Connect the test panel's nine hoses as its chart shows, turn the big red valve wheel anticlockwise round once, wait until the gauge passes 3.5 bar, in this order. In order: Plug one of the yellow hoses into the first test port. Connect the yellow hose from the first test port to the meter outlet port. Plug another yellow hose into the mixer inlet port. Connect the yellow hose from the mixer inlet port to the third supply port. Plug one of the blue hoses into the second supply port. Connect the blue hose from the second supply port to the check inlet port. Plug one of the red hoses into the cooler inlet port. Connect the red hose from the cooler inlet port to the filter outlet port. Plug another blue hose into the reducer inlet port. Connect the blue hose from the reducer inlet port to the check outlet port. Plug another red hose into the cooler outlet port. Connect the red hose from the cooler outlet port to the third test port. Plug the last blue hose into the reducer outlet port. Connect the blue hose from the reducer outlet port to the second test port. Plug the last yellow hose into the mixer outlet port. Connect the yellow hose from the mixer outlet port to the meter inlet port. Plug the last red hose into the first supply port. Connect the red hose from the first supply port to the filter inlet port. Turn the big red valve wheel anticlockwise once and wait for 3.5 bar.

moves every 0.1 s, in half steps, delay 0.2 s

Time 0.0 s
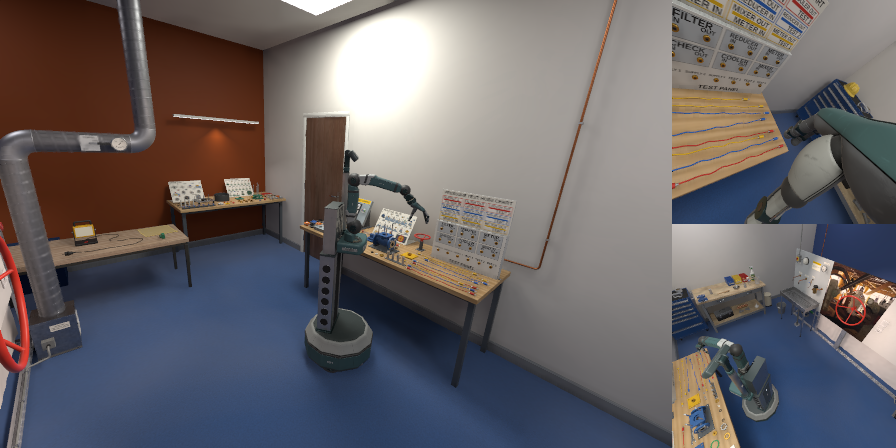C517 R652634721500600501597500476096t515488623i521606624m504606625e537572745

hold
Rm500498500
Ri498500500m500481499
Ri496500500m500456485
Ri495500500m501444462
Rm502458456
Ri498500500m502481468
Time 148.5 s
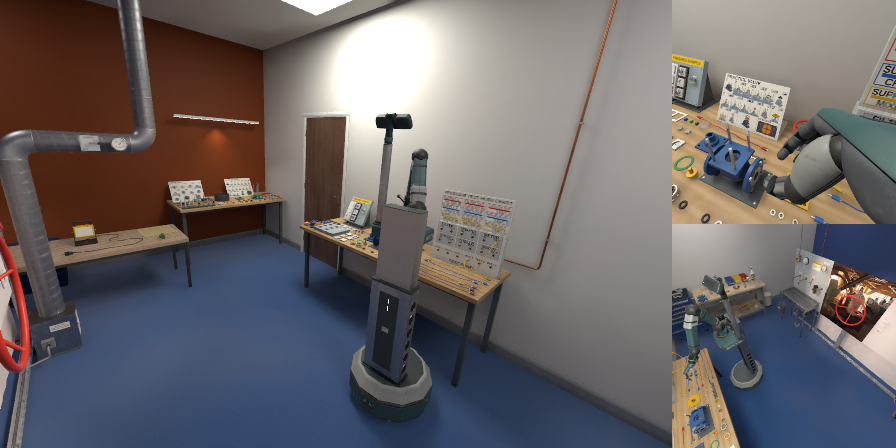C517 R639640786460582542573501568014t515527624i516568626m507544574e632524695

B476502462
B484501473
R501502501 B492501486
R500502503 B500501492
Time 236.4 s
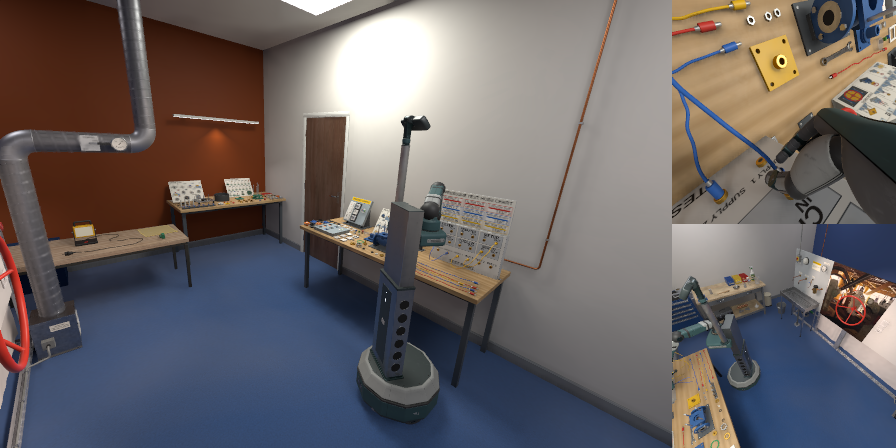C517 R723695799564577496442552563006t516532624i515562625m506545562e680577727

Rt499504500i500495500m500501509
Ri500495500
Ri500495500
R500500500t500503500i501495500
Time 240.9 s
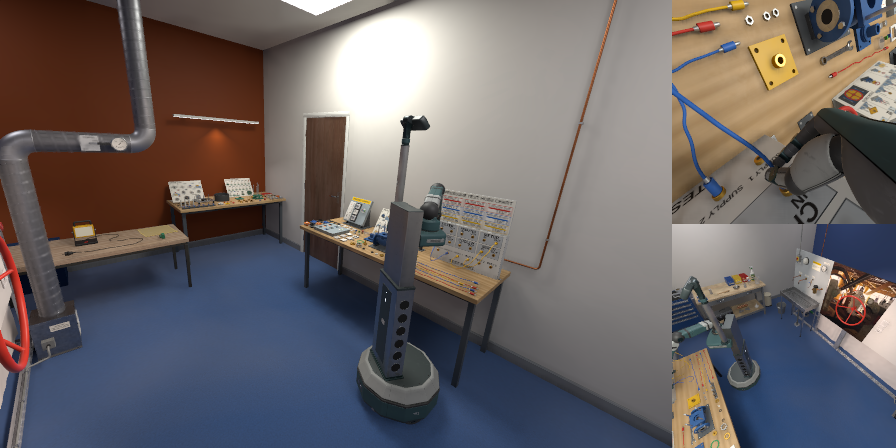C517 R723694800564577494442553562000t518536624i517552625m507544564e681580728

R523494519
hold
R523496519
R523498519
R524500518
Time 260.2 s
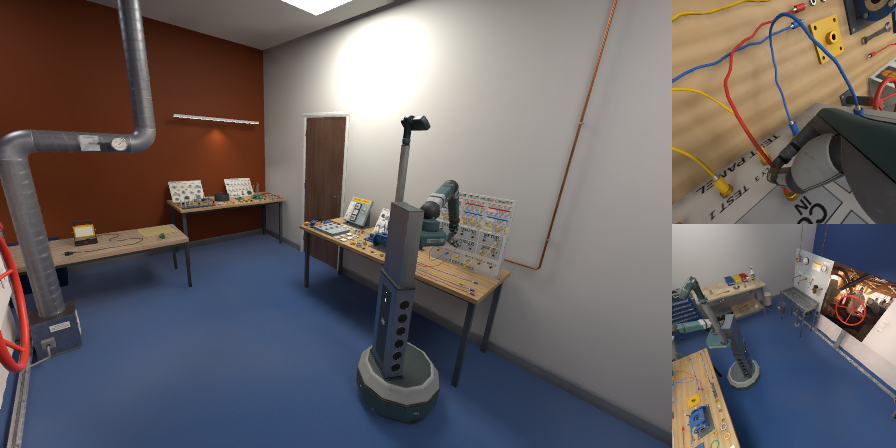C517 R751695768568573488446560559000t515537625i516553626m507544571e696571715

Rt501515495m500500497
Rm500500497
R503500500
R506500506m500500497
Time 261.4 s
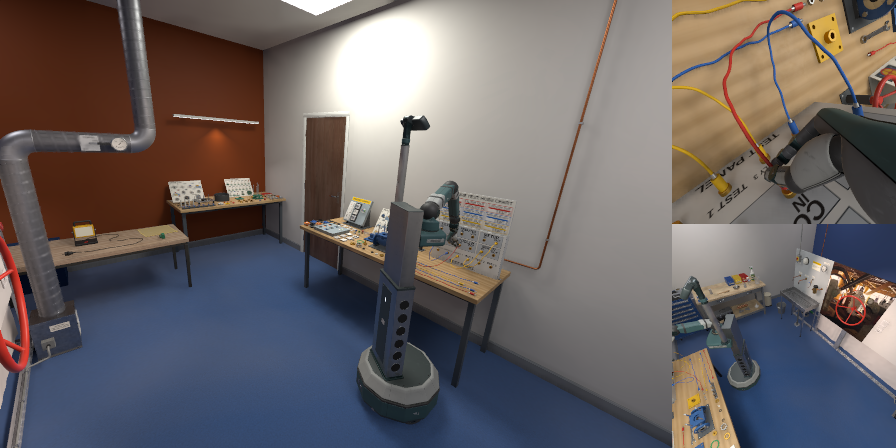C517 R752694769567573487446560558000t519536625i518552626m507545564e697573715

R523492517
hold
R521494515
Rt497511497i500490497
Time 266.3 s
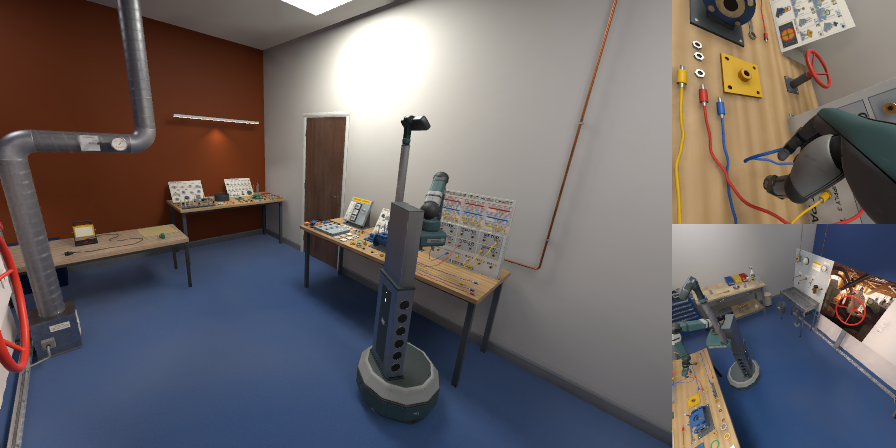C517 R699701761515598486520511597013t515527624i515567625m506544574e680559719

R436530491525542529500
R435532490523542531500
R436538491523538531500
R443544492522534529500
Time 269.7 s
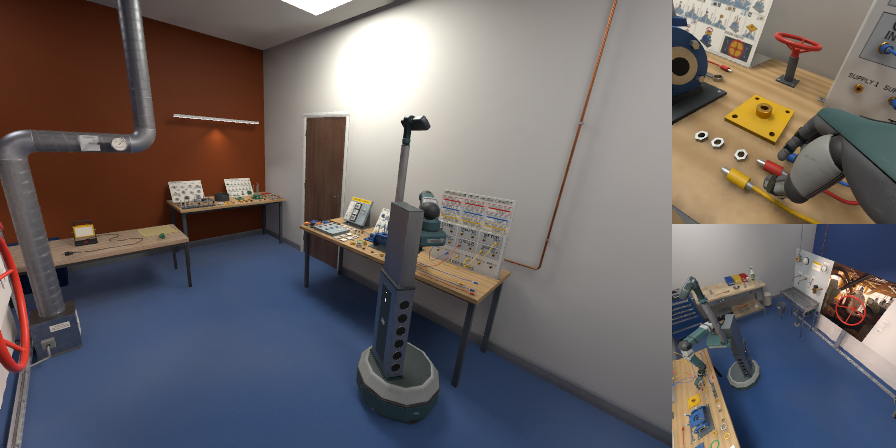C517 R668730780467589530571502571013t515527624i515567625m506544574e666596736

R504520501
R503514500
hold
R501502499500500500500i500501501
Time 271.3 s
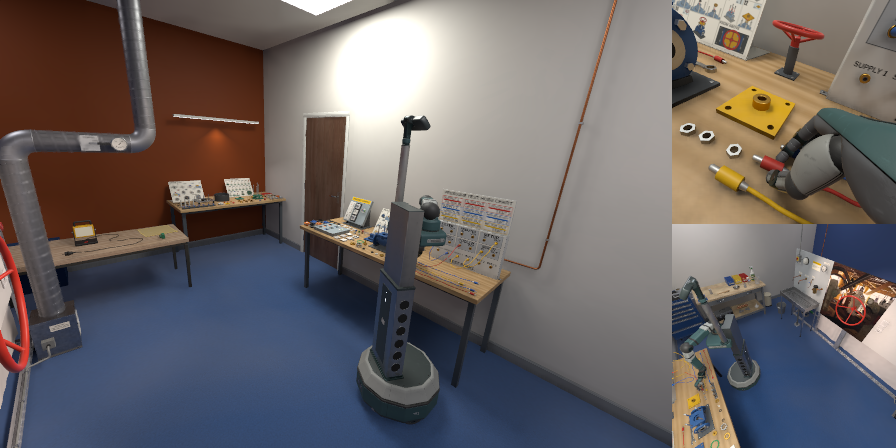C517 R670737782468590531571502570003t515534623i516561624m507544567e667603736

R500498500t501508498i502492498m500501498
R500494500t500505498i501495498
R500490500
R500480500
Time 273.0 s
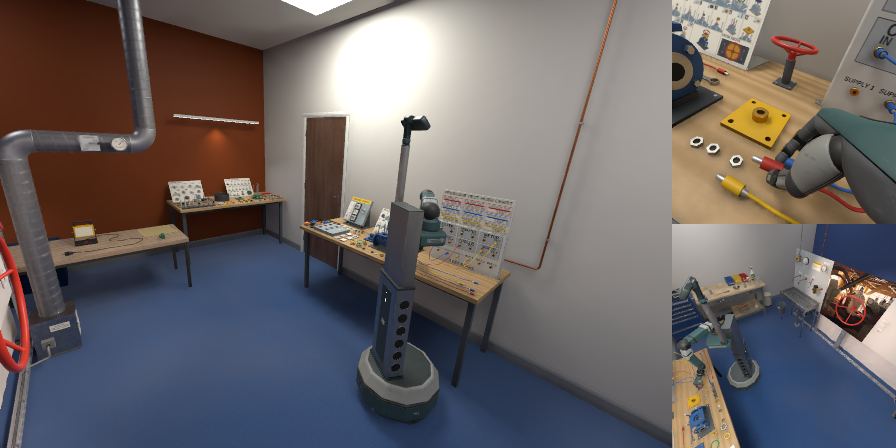C517 R668727779468590530571502570003t515534624i516560625m507545563e666593736

R497468417500504500500t502511497i502489497
R533466423501514501500t502513496i502487496
R565466432501522501500t502515495i503486495
R581464439500528503500t502517494i503484494
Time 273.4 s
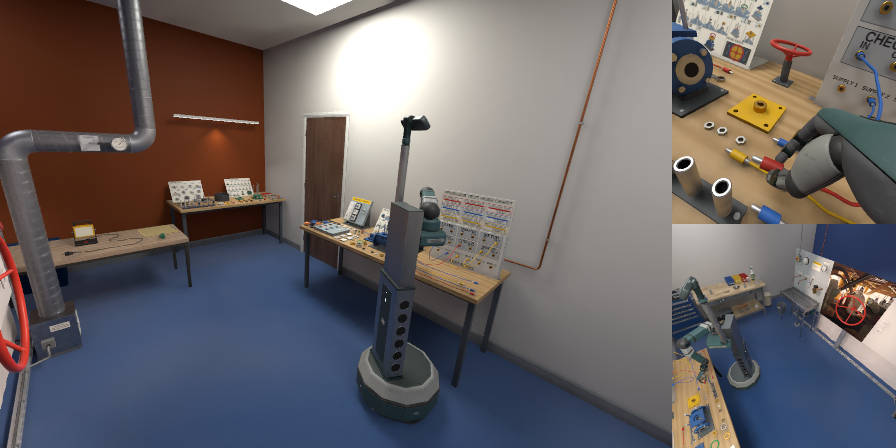C517 R665721764468590531571501570003t515534624i516560625m507545563e666587735

R582464443499532504500t502519493i503482493
R577460455499536513500i502483493
R569454466500542520500
R555452483502542524500
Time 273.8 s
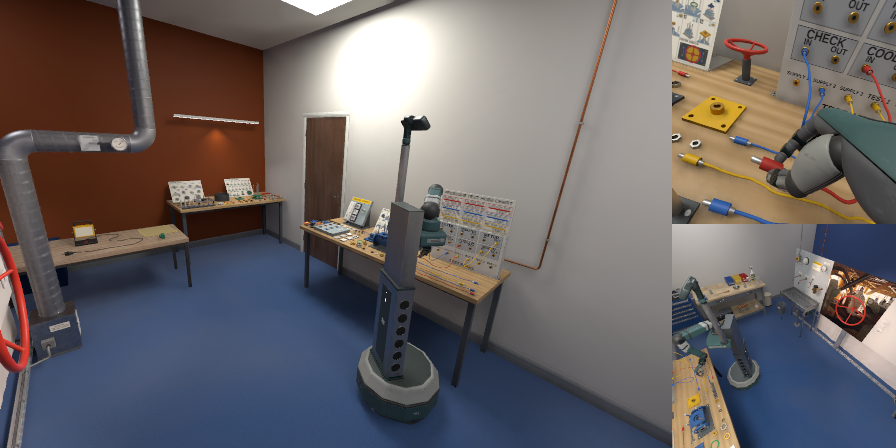C517 R681713751473589537584503555002t515535624i517559625m507545563e680581729

R545452499503542528500
R547450515502542530500
R553450529502542530500t503516494i503485494
R556450534503542528500t503518493i503483493
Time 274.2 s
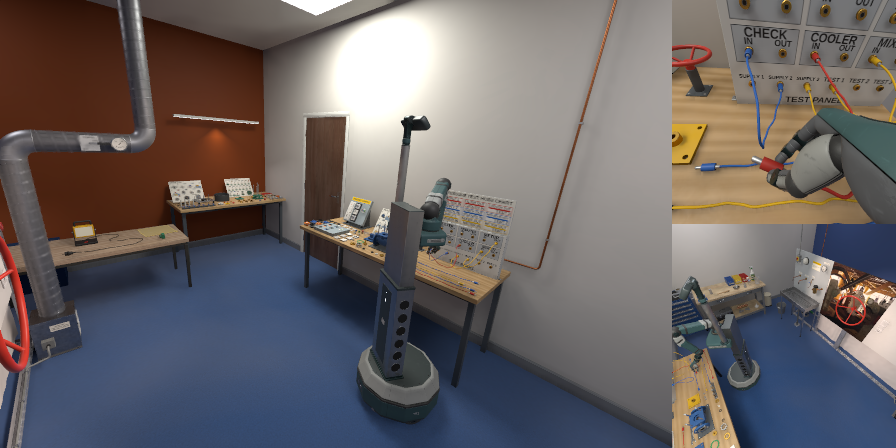C517 R693703748470583547595519527002t515535624i516559625m507545563e686568720

R557450536502542527500
R559448537502542527500
R559446537502542527500
R557446536500542525500
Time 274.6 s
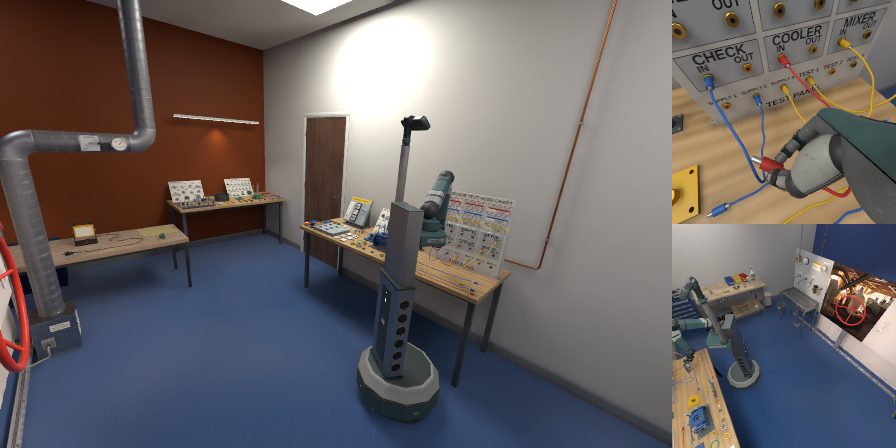C517 R704692756469575559592540497002t515535624i516559625m507545563e686555713

R556448537500542525500
R557446539502544524500
R557446539500544523500
R556452540499542521500
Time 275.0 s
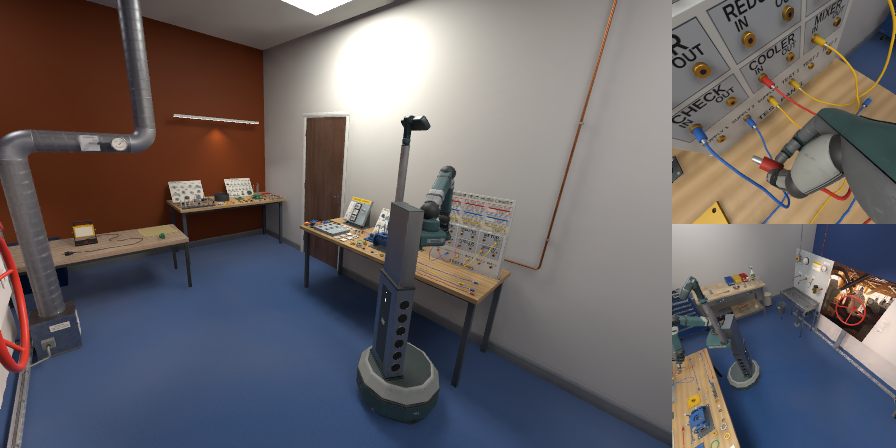C517 R716680765476569569576557470002t515535624i516559625m507545563e684548707

R554460541499538518500
R550480540499526513500
R544500535500512506500
R532510525501506501500
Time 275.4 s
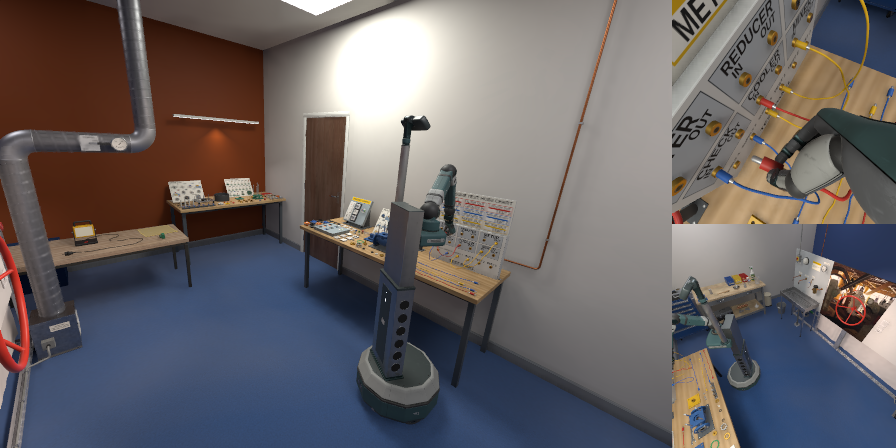C517 R729669774488565575552568449002t515535624i516559625m507545563e685546705

R520508517
R509504508t502515495i502486495
Rt501509497i501491497m500501499
Rt501507498i501493498
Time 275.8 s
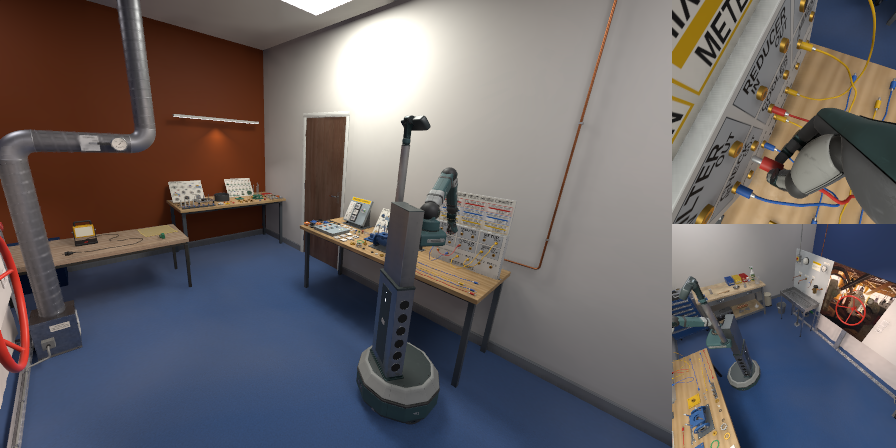C517 R736670780491565575547569446002t515535624i516559625m507545563e688551708

hold
R501500499
R504500501
R509498506
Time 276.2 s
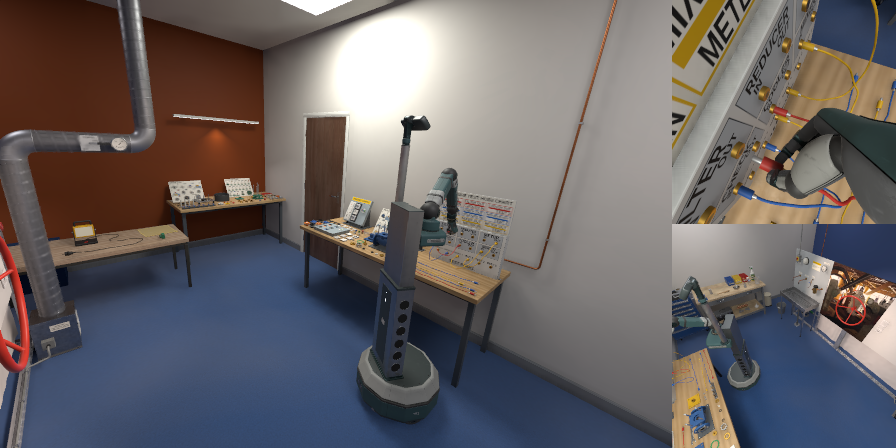C517 R736670780491565575547569446004t515534624i516559625m507546562e688552708

R510498507
R509500506499500501500
R507500507
R507500507
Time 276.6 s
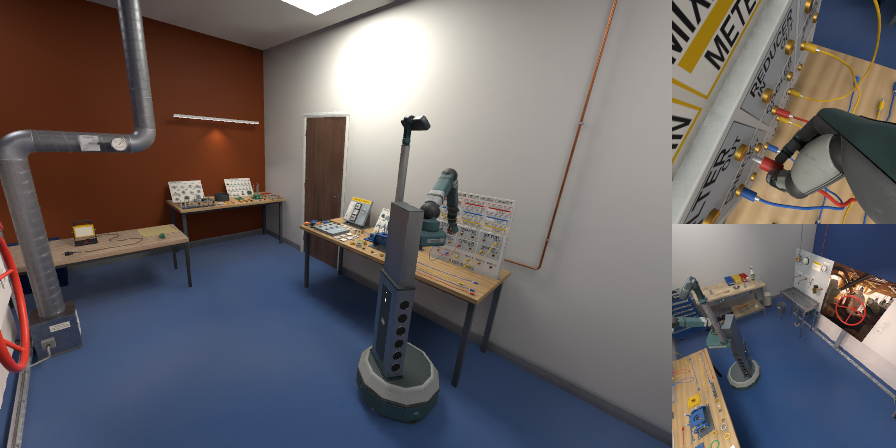C517 R738670781491565575547569446004t515534624i516559625m507546562e688552709

R507500507
R509500506
R509500506
R507498507
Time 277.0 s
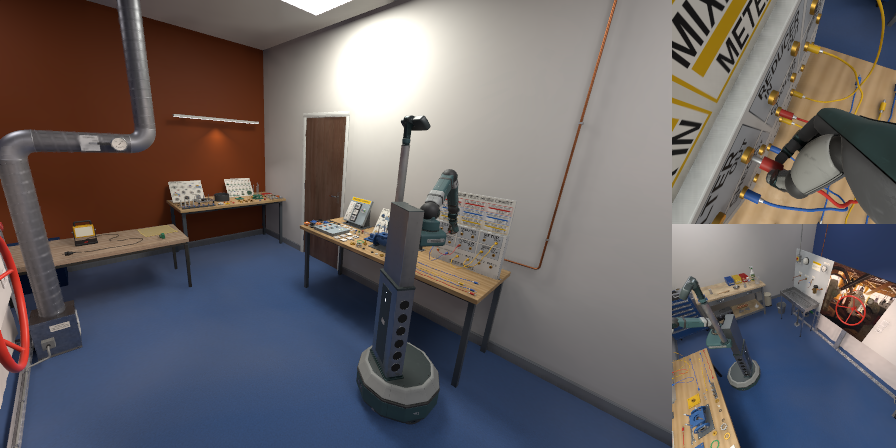C517 R739670783491566575547569445004t515534624i516559625m507546562e689554709

hold
Rt500505499i500497499m500499501
Rt499498502i499502502m499498512
hold
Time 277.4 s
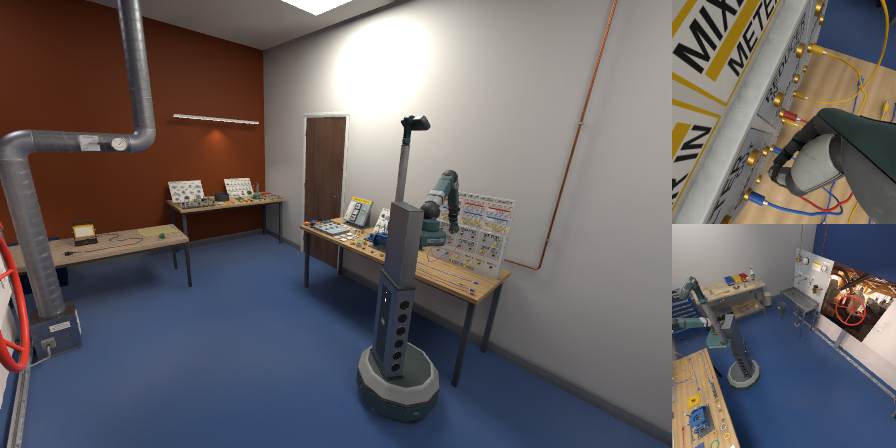C517 R741670784491566575547569445000t516540622i517553623m507546562e690555710

Rt499499502i500500502
Rt499502501i500497501
Rt500504500i501495500
Rt501504499i501495498
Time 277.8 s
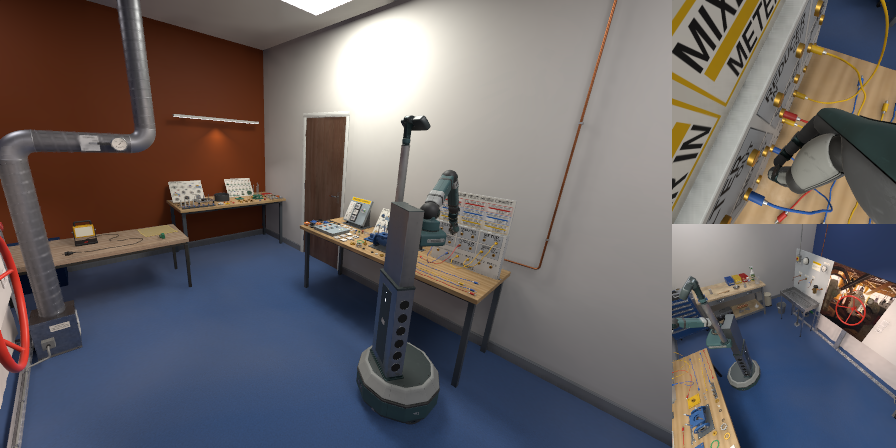C517 R741670784491566575547569445000t515539624i516555625m506543573e690555710

Rt501512496i502487495m500500498
Rt501515495i502485494m500500497
Rt501506498i501494498
Rt501504499i501496499m500500497
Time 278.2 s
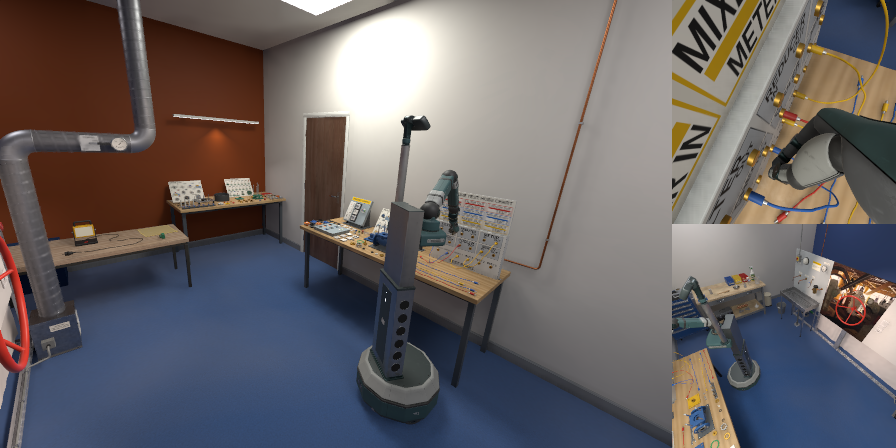C517 R741670784491566575547569445000t515541624i517552625m506544574e690555710

Rt501503499i501496499m501500497
R499500499i501496499
R490496490t500500499i500500499m500500499
R478492479t500491500i499509501m500500503
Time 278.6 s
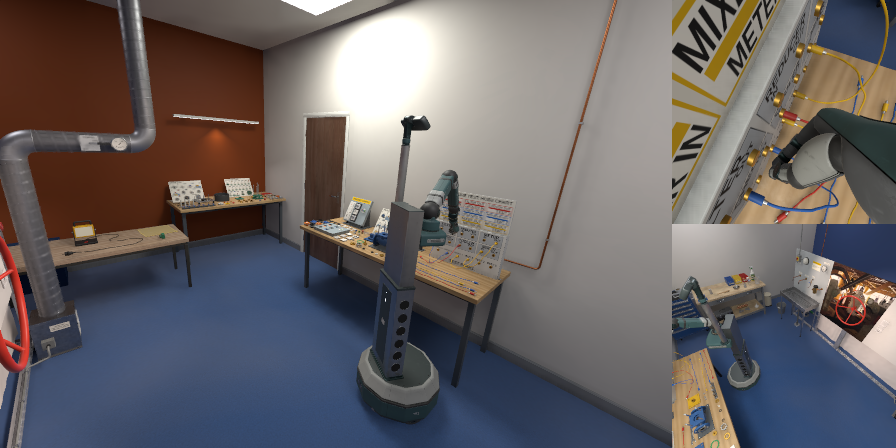C517 R741670784491566575547569445000t515541624i517552626m506544570e690555710

R463486470500496500500t500486500i498515500m500500505
R448482461500492497500t500486500m500500505
R433476469500478492500i499509499m500500502
R420472482498462487500t500497500m500500501
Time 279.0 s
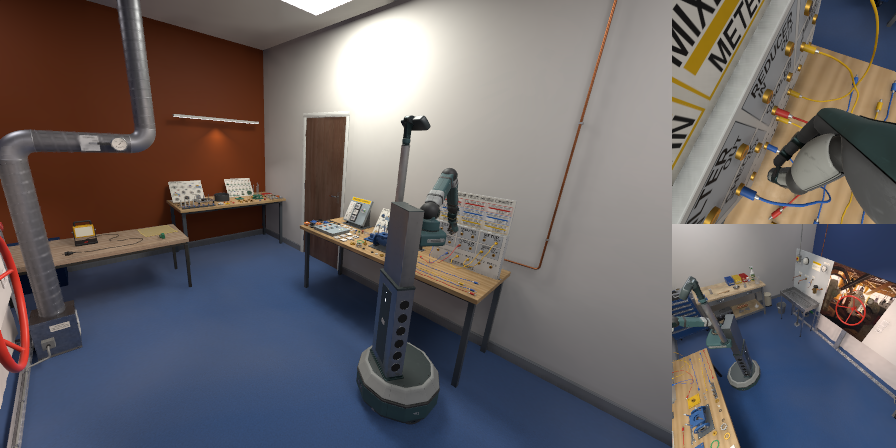C517 R734668779490566575548569446006t515532624i516562626m507544572e686548706

R419470494498454484500i500502500
R422472506498452482500
R425474508498450482500
R425474508498450482500
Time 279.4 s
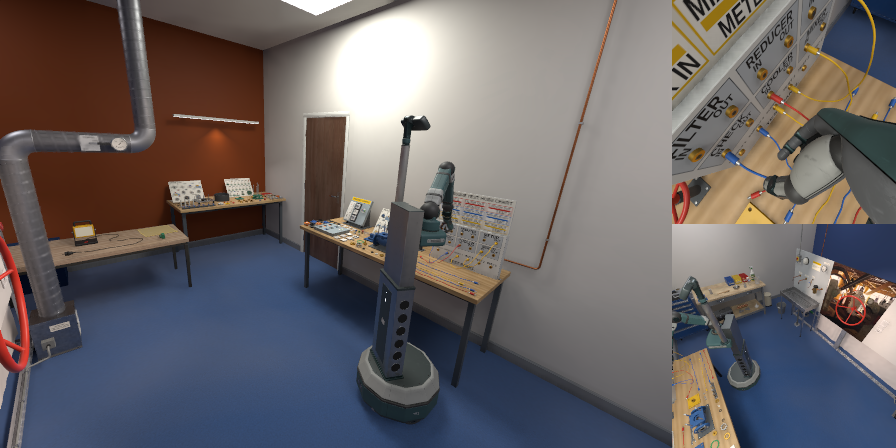C517 R720663775478567571566564460015t515526624i515568625m507544574e679541703

R425472511500450480500
R425472511500452480500
R425474508500452480500
R424474510500452480500
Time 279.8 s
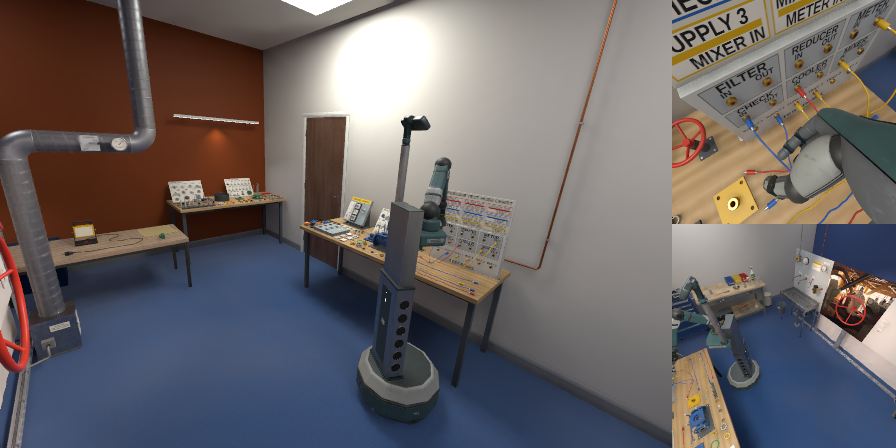C517 R704657776464572559585552488015t515526624i515568626m507544574e671535700

R425472511501452479500
R425472511501452479500
R427474510501454479500
R431476508501456479500
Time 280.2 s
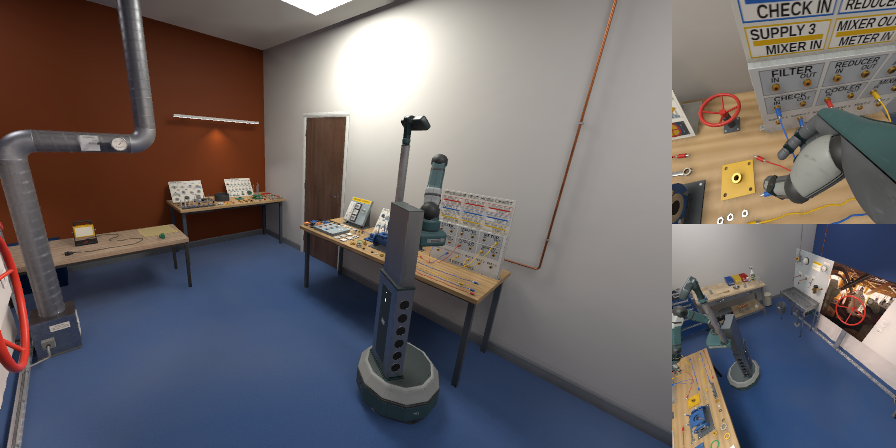C517 R688651777457579544590538520014t515526624i515568626m507544574e664530696

R439480508501462482500
R449484507501470487500
R462488505501480490500
R475492503501486493500
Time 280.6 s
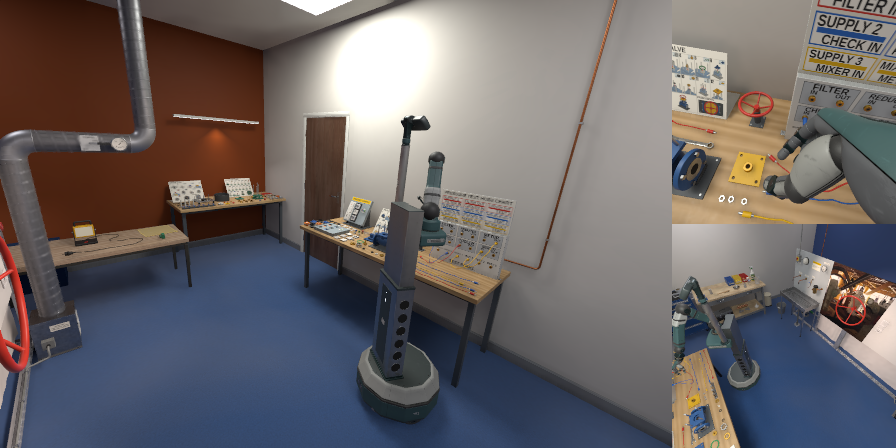C517 R674647778458585531584523550014t515526624i515568626m507544574e658527693

R484496502500492497500
hold
hold
hold
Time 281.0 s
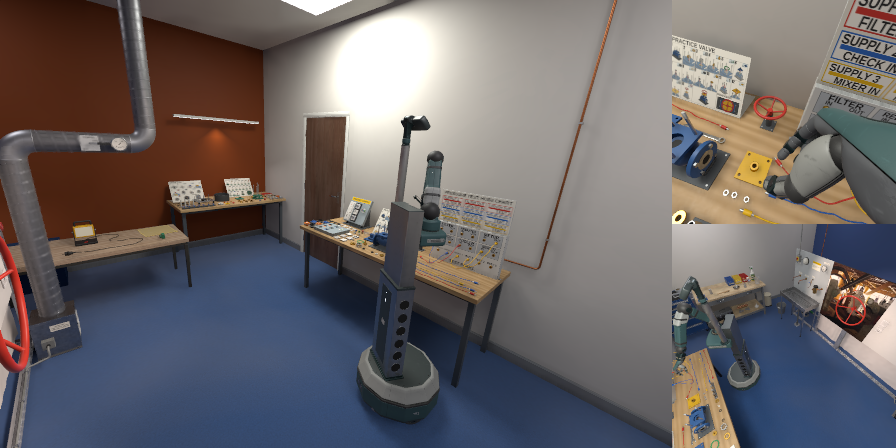C517 R668645778459588526578518560014t515526624i515568626m507544574e655526692

hold
hold
hold
R499500501
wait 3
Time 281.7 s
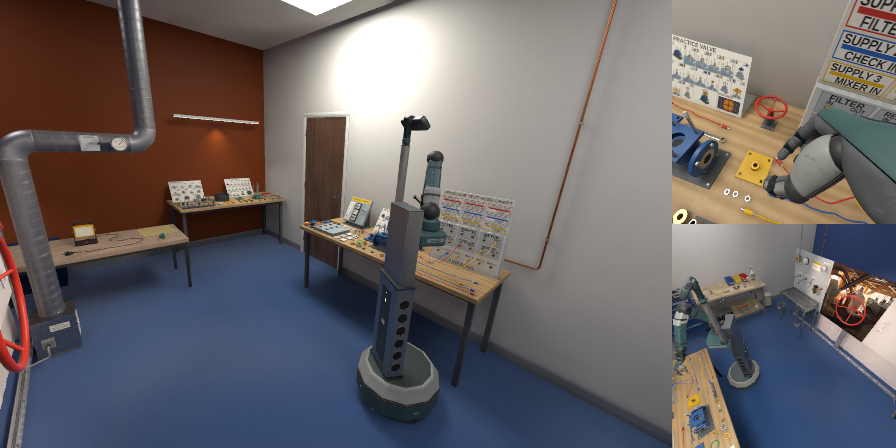C517 R668645779459587526578519560014t515526624i515568626m507544574e655526692

B500500499
B500500493
B500500485
B500500476
R501500499 B500500469
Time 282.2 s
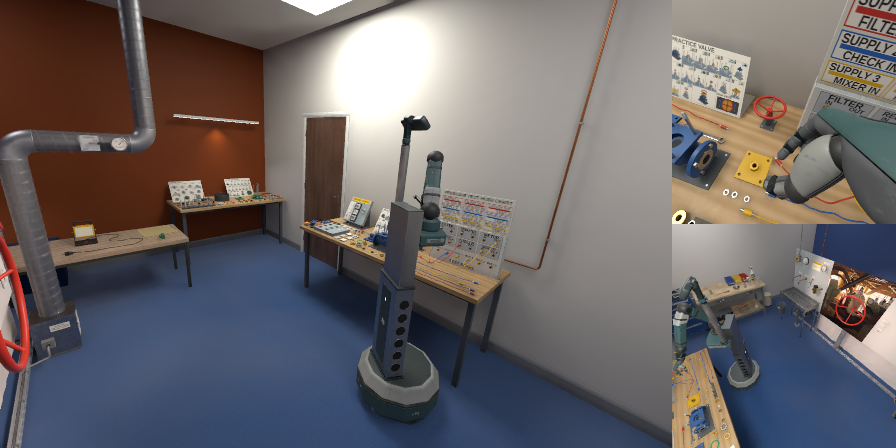C517 R670645778460587527579519558014t515526624i515568626m507544574e656526692

B500500461
B500500454
R501498499 B500500447
B500500442
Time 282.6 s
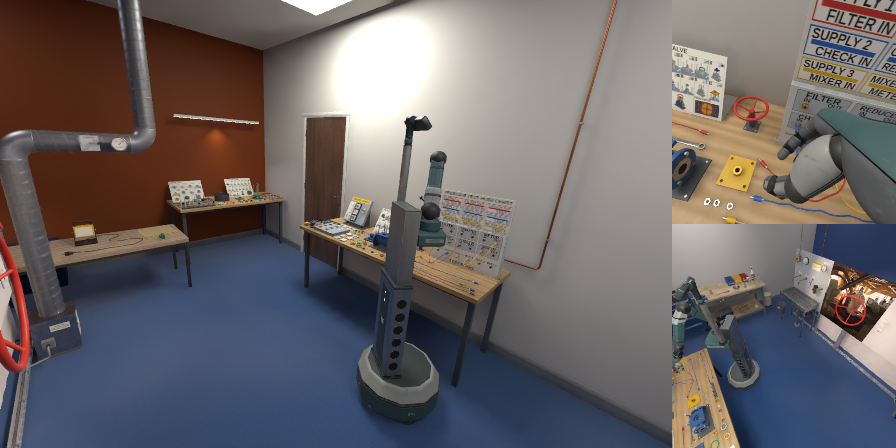C517 R682645774462587531585519550014t515526624i515568626m507544574e659526689

R501500499 B500500436
B501500431
B501500427
R501500499 B500500423
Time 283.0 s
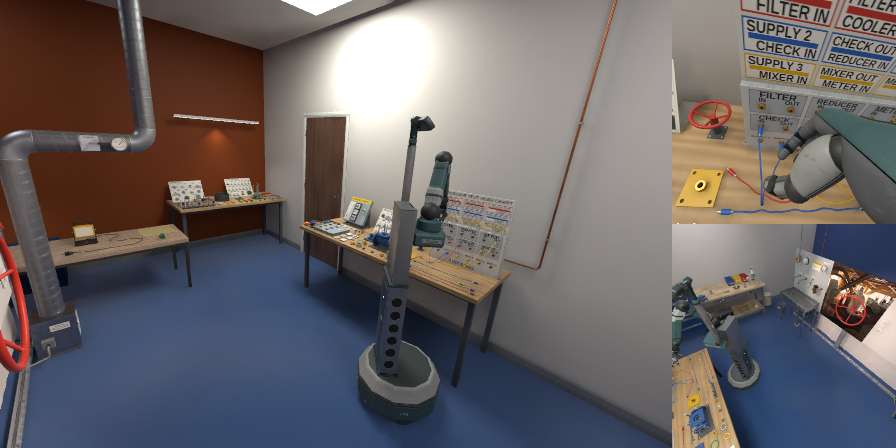C517 R704645762469587537592519534014t515526624i515568626m507544574e666526684

B500500421
B501500419
B501500418
B500500417
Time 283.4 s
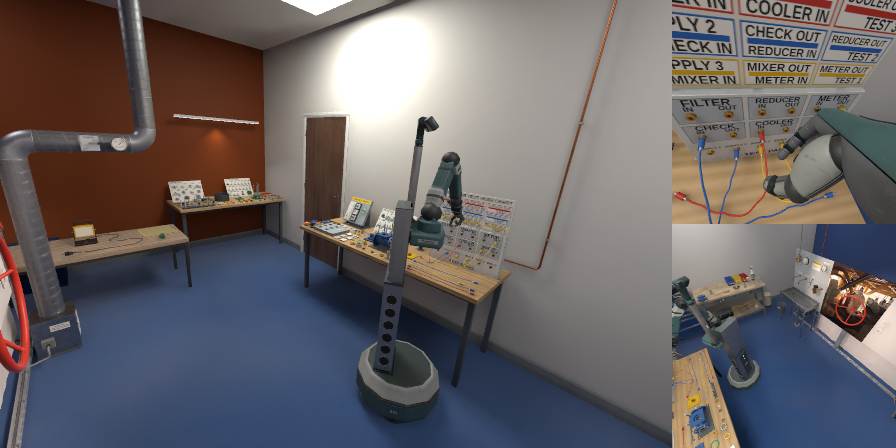C517 R729645741478587543598519511014t515526624i515568626m507544574e672526675

B500500418
B501500420
B501500422
B500500426
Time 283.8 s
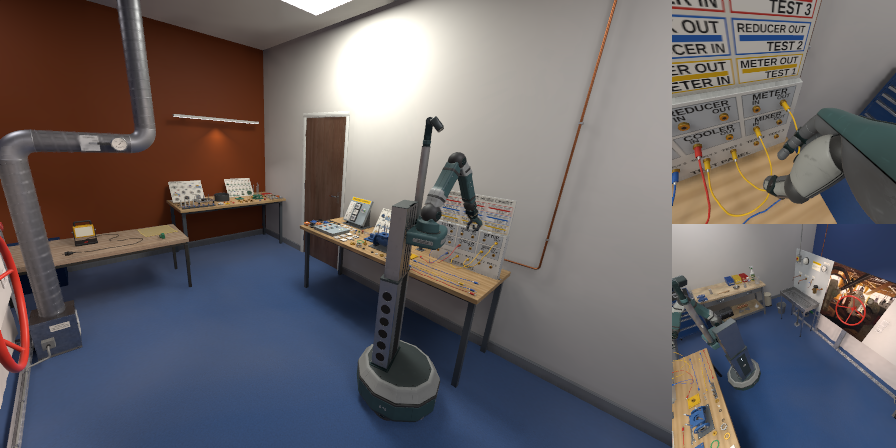C517 R748645714490587547597519486014t515526624i515568626m507544574e677526664

B500500430
B501500435
B501500439
B500500445
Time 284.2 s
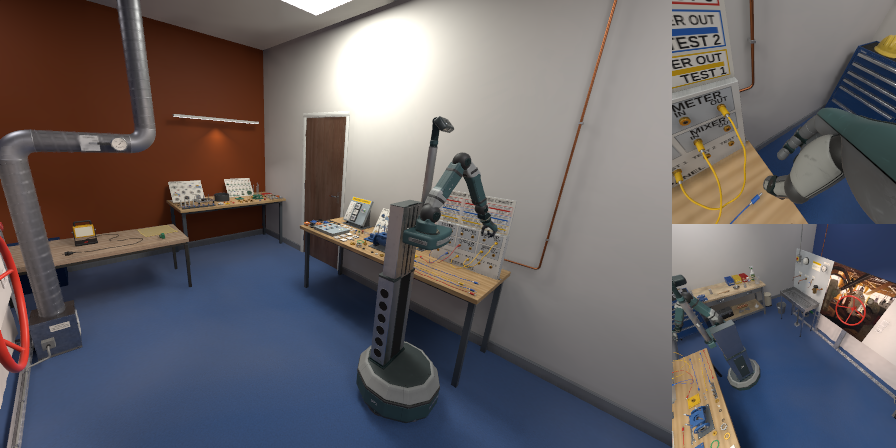C517 R760645687501587549592519465014t515526624i515568626m507544574e679526653

B500500452
B500500460
R499500501 B500500467
B500500475
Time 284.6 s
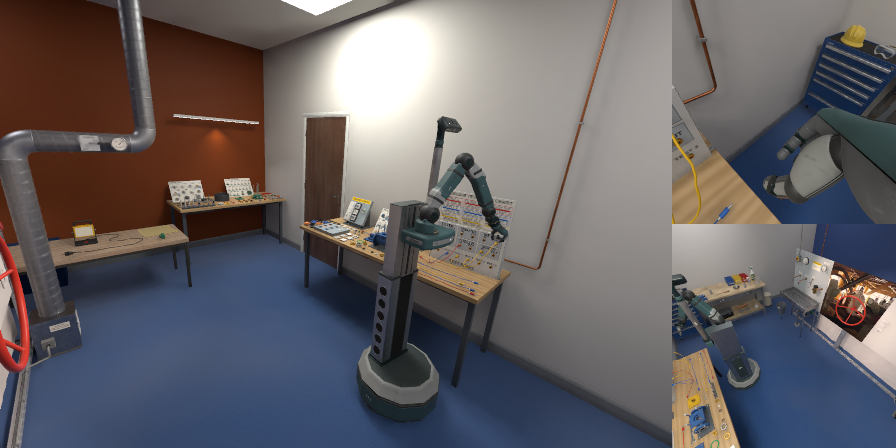C517 R764645665508587548585519451014t515526624i515568626m507544574e679526644

B501500483
R499498501 B501500491
B497501497
R500500500 B489500500
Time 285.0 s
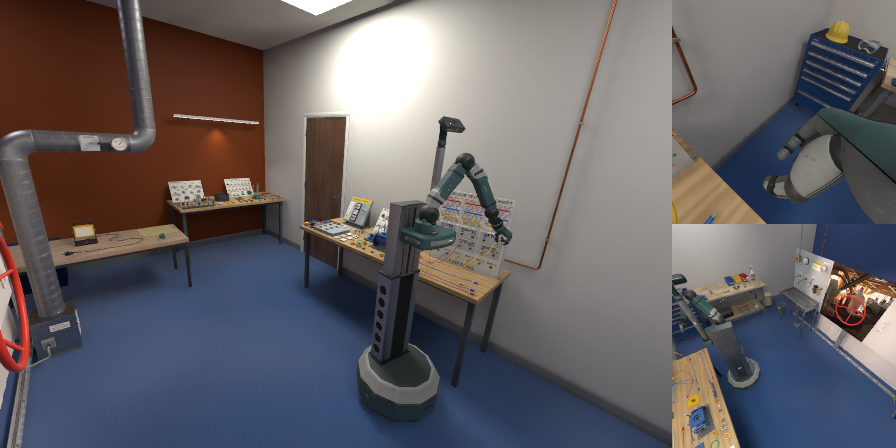C517 R765645656512587547582519445014t515526624i515568626m507544574e678526641

B477500502
B465500503
B455500503
B446500503
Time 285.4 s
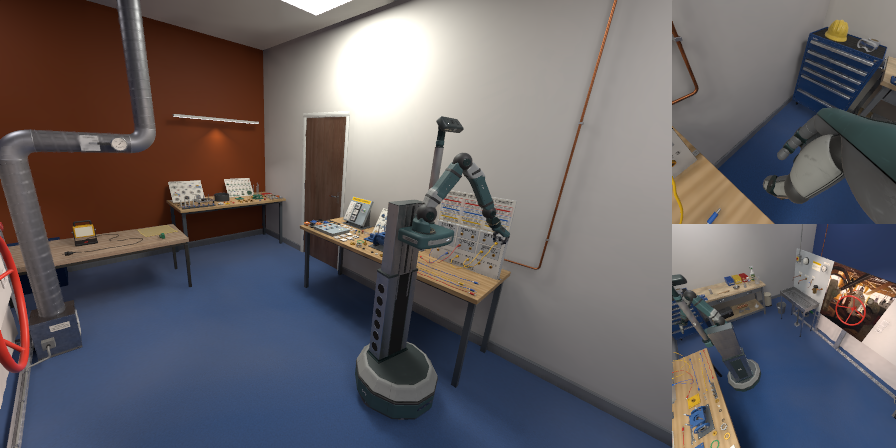C517 R760645663512587547581519445014t515526624i515568626m507544574e674526648

B440500503
B437500502
B436500501
B437500501
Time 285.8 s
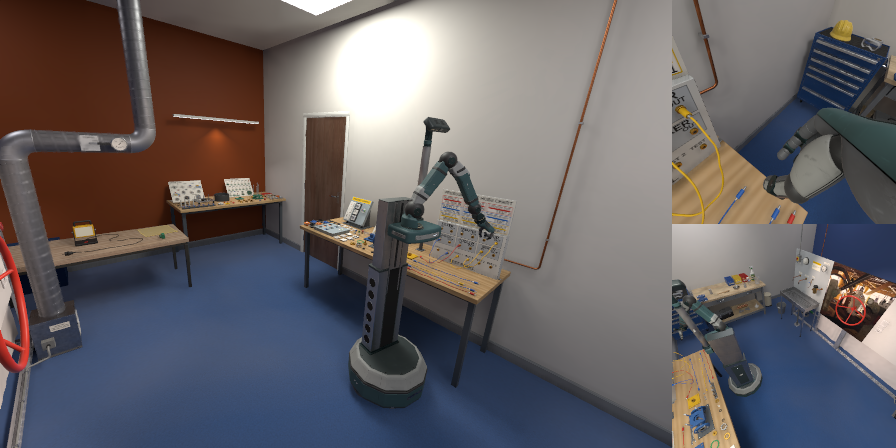C517 R748645682512587547581519445014t515526624i515568626m507544574e664526664

B440500501
B447500501
B455500501
B465500501
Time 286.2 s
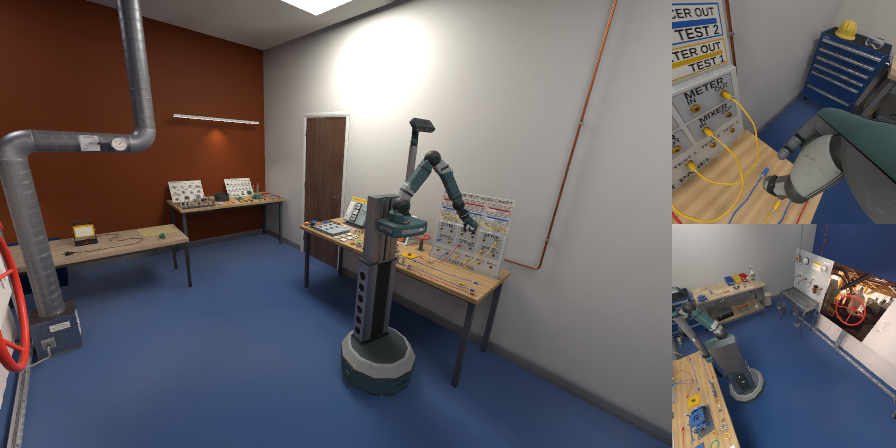C517 R734645706512587547581519445014t515526624i515568626m507544574e650526687

B476500501
B488500501
B497500505
B501500515
